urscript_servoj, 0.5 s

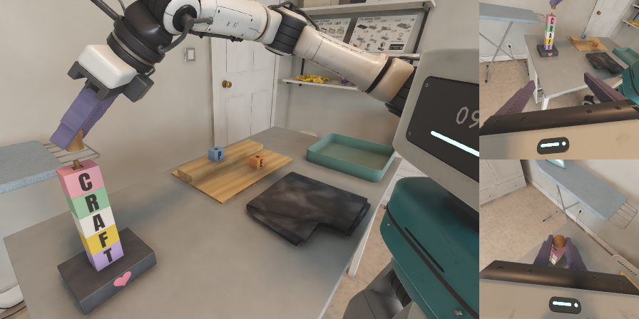R joints 114 22 -101 80 -107 69 63, 683 -96 1120, 70 1 -71, 2 -100 0, 32. L joints 7 61 22 102 -62 91 -30, 420 325 1051, 29 -82 -50, -80 -49 33, 128. Torso joints 345. Base. Camera 404 257 1254, 1 -90 -44, -100 -2 2
servoj([1.9841, 0.3818, -1.7578, 1.4002, -1.8659, 1.1974, 1.0922]) # right
rq_move(191) # right
servoj([0.1205, 1.0630, 0.3921, 1.7763, -1.0830, 1.5918, -0.5294]) # left
rq_move(0) # left
set_torso([0.345])
set_base([0.000, 0.000, 0.0000])

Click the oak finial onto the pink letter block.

servoj([1.9505, 0.3737, -1.7737, 1.4105, -1.9073, 1.1702, 1.1298]) # right
rq_move(217) # right
set_base([0.000, 0.000, -0.0001])
